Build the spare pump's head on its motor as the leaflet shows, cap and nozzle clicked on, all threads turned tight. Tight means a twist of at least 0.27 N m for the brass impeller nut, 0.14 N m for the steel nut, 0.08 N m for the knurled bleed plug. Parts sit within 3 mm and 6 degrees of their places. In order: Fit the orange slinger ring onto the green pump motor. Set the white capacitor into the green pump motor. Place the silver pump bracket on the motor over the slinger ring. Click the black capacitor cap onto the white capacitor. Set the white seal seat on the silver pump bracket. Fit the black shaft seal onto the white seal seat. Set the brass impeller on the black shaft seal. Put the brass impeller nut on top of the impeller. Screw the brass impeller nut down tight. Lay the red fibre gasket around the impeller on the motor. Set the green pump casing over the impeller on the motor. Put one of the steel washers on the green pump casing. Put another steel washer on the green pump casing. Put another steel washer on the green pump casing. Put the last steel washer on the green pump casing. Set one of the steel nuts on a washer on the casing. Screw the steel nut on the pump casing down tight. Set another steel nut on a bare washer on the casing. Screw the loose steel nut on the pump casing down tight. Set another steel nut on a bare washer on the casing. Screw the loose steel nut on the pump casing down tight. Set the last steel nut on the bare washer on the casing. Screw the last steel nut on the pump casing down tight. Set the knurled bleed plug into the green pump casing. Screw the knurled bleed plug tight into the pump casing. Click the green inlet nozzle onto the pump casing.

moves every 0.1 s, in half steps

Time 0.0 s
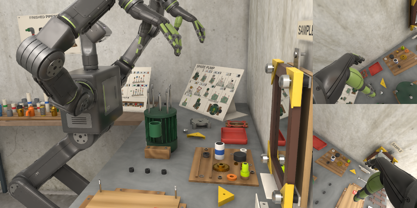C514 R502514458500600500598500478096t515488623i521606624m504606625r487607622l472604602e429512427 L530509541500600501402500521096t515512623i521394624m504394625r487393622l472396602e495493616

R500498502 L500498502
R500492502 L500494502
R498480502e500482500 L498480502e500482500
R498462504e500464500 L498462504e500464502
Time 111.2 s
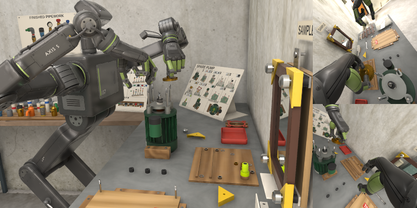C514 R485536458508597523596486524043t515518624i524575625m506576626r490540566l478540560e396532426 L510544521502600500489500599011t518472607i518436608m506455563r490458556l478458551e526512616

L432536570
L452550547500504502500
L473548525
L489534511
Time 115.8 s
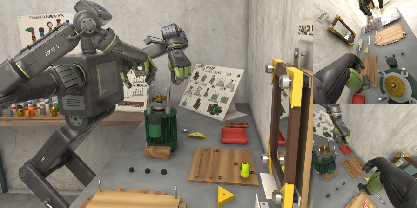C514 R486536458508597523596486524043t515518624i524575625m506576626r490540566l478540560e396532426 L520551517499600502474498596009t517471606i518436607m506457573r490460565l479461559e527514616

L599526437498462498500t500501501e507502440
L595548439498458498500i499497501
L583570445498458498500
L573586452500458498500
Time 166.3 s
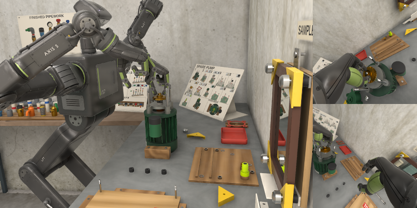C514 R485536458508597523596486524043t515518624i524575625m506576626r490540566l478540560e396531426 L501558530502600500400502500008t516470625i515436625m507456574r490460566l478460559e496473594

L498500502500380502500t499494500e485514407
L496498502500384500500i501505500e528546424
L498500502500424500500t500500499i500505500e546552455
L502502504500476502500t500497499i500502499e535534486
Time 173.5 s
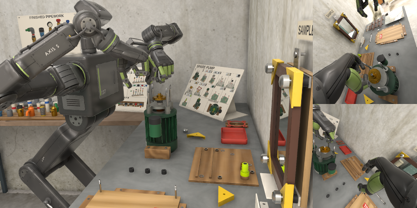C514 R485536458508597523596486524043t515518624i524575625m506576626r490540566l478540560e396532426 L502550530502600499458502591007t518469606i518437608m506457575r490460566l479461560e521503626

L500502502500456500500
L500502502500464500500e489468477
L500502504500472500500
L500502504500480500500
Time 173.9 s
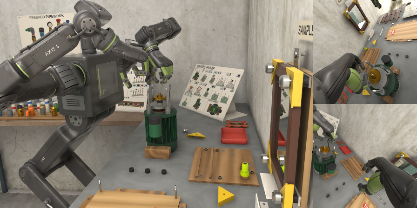C514 R485536458508597523596486524043t515518624i524575625m506576626r490540566l478540560e396532426 L502551530503600499437503577007t518469607i518437608m506457575r490460566l479461560e518497621

L500512502500490500500
L498526502
L498534502
L498536502
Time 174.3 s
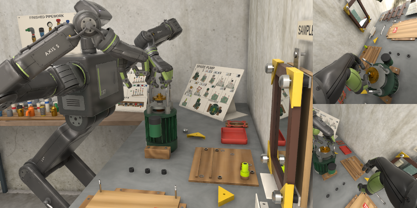C514 R485536458508597523596486524043t515518624i524575625m506576626r490540566l478540560e396532426 L503557530503600499435503576007t518469607i518437608m506457575r490460566l479461560e519498619

L498536502
L500530502
L500518504
L498508504500500502500
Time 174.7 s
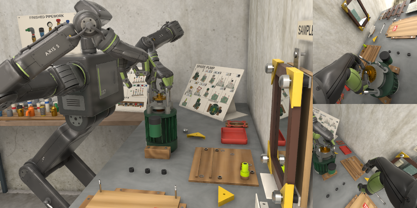C514 R486536458508597523596486524043t515518624i524575625m506576626r490540566l478540560e396532426 L503562530503600498434503575006t518468606i518437608m506457575r490460566l479461560e521501617

hold
hold
L494512504e500498494
L492516502502502502500t500496500i501505500
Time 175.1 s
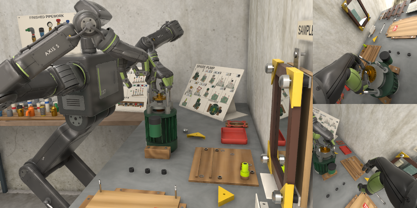C514 R485536458508597523596486524043t515518624i524575625m506576626r490540566l478540560e396531426 L503562530503600498434503575006t518468606i518437608m506457575r490460566l479461559e521500617

L492518504
Lt499500500i501505500
Lt500502500i500505500
Lt502493496i502508496m500500498r500500499l500500499
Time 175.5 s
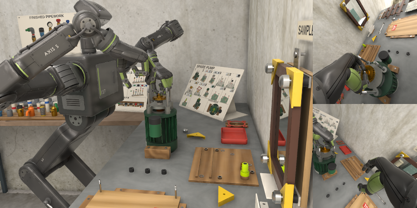C514 R485536458508597523596486524043t515518624i524575625m506576626r490540566l478540560e396531426 L502563530503600500435502576002t517467606i518443608m506457575r490460566l479461559e521500616

Lt503484491i503515490m500500497r500500497l500500497
Lt504476485i505521483m500500497
Lm500500497r500500497
Lm500500497r500500497l500500498
Lm500500497l500500498
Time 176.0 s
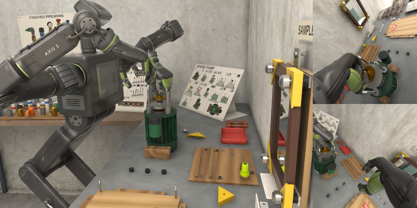C514 R485536458508597523596486524043t515518624i524575625m506576626r490540566l478540560e396531426 L502563530503600500435502576001t517466606i518443608m506457570r490460563l479460557e521500616

hold
L496512506498504500500m500500497r500500497l500499498
L498510504498520500500
L498510504498540500500
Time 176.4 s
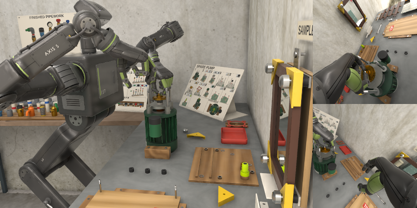C514 R485536458509597523596486524043t515518624i524575625m506576626r490540566l478540560e396531426 L502562530502600500438501579001t518466606i518443608m506457567r490460560l479459554e521501618

L496510502494564498500m500500497r500499497l500500498e505538554
L494510498490582497500e505548564
L494510498490586497500e507556552
L494510498492582498500t501478486m500499498r500499499l500499498e514564533
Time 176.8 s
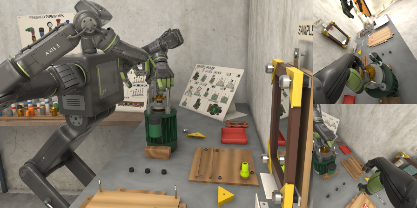C514 R486536458508597523596486524043t515518624i524575625m506576626r490540566l478540560e396532426 L503563530502600494484506599001t521465605i518442609m506457564r490459557l479459552e522510630

L494508496496578498500e524580505
L492506498498574500500t499477486i506524483r499499499e529596484
L492506500498552500500e521574483
L494506500498524500500
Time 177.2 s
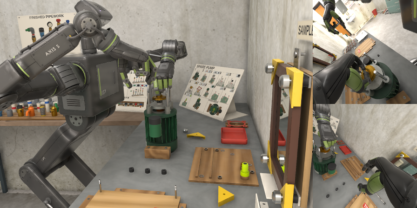C514 R486536458508597523596486524043t515518624i524575625m506576626r490540566l478540560e396532426 L502563529498600492533508594000t523464606i518443608m506456563r490458556l478458551e527526629

hold
Lt497477485i506524481m500499500r500499499
Lt497480487i505521484
Lt498491496i502510495r500499500
L494506502t500501500i500499500m500501500r500501500
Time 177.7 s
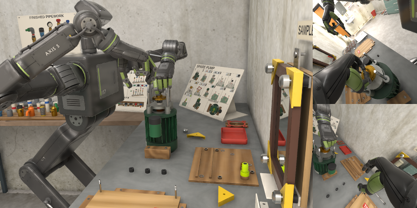C514 R486536458508597523596486524043t515518624i524575625m506576626r490540566l478540560e396532426 L502563529498600492534508594000t523464606i518443608m506455563r490457556l478458551e527526629

L494498502t500503500i500497500m500501500
L494486502t500505502i499495500
L498468502500502500500t500504500
L500454502i499496500m500500501r500500501l500501501
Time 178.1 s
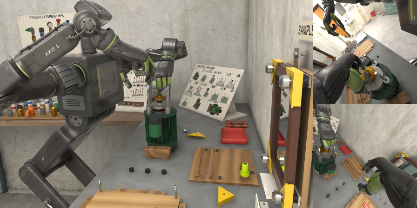C514 R485536458508597523596486524043t515518624i524575625m506576626r490540566l478540560e396532426 L501560529498600493535508593007t523469607i518438609m506456563r490458556l478458551e527525628

L500456502t497500499m500501506r500501504l500502504
L500468502t496499500i500499499r500501507l501503504
L500482502t495499500m500500506l501502505
L498492504m500500506r500501504l500500503
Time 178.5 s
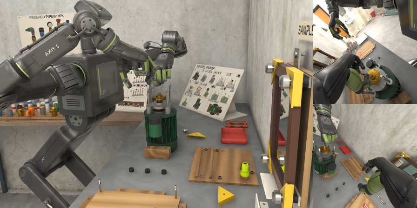C514 R485536458508597523596486524043t515518624i524575625m506576626r490540566l478540560e396532426 L502553529498600493535508593007t520469606i518437608m506457569r490460562l479461555e527522627

Lm500500505r500500502l500500503
Lr500500502l500500503
L500498502i500501500r500500502
Lr500500502
Lm500500501
